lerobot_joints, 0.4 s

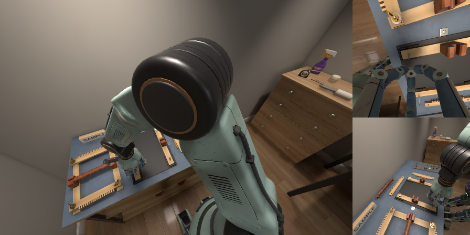R joints -37 23 117 -9 35 86, 330 259 101, 0 -1 -100, 75 -66 1, 15, tips 0 -15 146, 13 7 147, -14 8 146. Torso joints 281. Base. Camera 44 177 710, 61 -28 -74, -42 -91 0
{"j1.pos": -37.3, "j2.pos": 22.8, "j3.pos": 116.9, "j4.pos": -9.1, "j5.pos": 34.8, "j6.pos": 86.2, "grip.pos": 10, "thumb_x.pos": 0.0, "thumb_y.pos": -15.1, "thumb_z.pos": 146.1, "index_x.pos": 12.8, "index_y.pos": 7.0, "index_z.pos": 146.8, "middle_x.pos": -14.3, "middle_y.pos": 8.3, "middle_z.pos": 145.9, "t1.pos": 281.3, "forward.pos": 0.0, "left.pos": 0.0, "turn_left.pos": 0.0}

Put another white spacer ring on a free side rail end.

{"j1.pos": -39.0, "j2.pos": 24.9, "j3.pos": 116.0, "j4.pos": -9.0, "j5.pos": 33.6, "j6.pos": 87.9, "grip.pos": 0, "thumb_x.pos": 0.0, "thumb_y.pos": -8.7, "thumb_z.pos": 143.4, "index_x.pos": 4.5, "index_y.pos": 1.9, "index_z.pos": 142.6, "middle_x.pos": -6.3, "middle_y.pos": 3.7, "middle_z.pos": 142.2, "t1.pos": 281.3, "forward.pos": 0.0, "left.pos": 0.1, "turn_left.pos": 0.0}
